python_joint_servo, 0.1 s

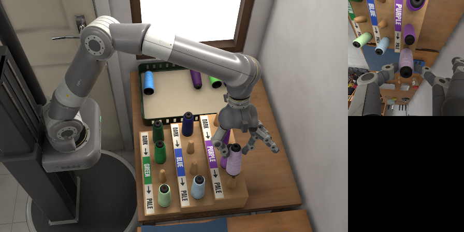R joints -16 25 -44 77 -26 90 -54, 617 -226 283, 3 -32 -95, 100 7 0, 37, tips 0 -31 176, 30 116 164, 0 29 178, -30 116 164. Torso joints 580. Base. Camera 360 -745 1243, 7 57 -82, 99 -11 1
arm.servo_j([-0.284, 0.441, -0.765, 1.340, -0.451, 1.568, -0.945])
arm.gripper.move(0.037)
arm.move_thumb(0.000, -0.031, 0.176)
arm.move_index(0.030, 0.116, 0.164)
arm.move_middle(0.000, 0.029, 0.178)
arm.move_ring(-0.030, 0.116, 0.164)
torso.move(0.580)
base.move(0.000, 0.000, 0.000)

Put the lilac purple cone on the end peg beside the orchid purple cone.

arm.servo_j([-0.169, 0.481, -0.732, 1.263, -0.386, 1.646, -1.065])
arm.gripper.move(0.022)
arm.move_thumb(0.000, -0.029, 0.175)
arm.move_index(0.030, 0.114, 0.165)
arm.move_middle(0.000, 0.025, 0.177)
arm.move_ring(-0.030, 0.115, 0.165)
